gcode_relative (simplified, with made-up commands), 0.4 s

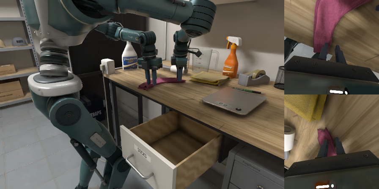R 501 -180 836, 16 14 -98, -63 -75 -21, 24. L 346 -138 833, 8 -3 -100, 26 -96 5, 24. Base. Camera -185 -761 1105, 56 74 -38, 79 -61 -3

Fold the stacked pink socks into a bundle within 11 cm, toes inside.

T1 G91 G1 X11.3 Y4.3 Z33.4 A-1.3 B0.6 C15.7 S49.0
T2 G91 G1 X-0.6 Y42.4 Z48.4 A0.3 B0.4 C-2.0 S24.0
